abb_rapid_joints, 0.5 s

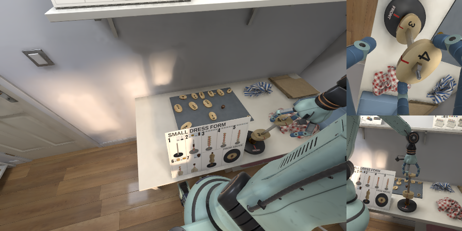R joints 65 6 116 12 54 -64, 184 -358 281, 7 -2 -100, 99 -14 7, 89, tips 0 -52 147, 48 24 147, -48 24 147. Torso joints 285. Base. Camera 42 194 725, 55 -13 -82, -22 -97 0
MoveAbsJ [65.2,5.5,115.7,12.1,53.7,-63.9], vmax, fine, tool0;
g_MoveTo 89.4;
Set_thumb [0.0,-51.6,147.1];
Set_index [47.8,23.8,146.9];
Set_middle [-47.5,23.8,146.9];
Set_torso [285.1];
Set_base [0.0,0.0,0.0];

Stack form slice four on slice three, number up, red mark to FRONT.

MoveAbsJ [73.0,8.3,127.7,41.4,39.6,-96.2], vmax, fine, tool0;
g_MoveTo 74.2;
Set_thumb [0.0,-51.4,147.1];
Set_index [40.4,23.0,146.7];
Set_middle [-40.2,23.0,146.7];
Set_base [0.0,-0.1,0.0];
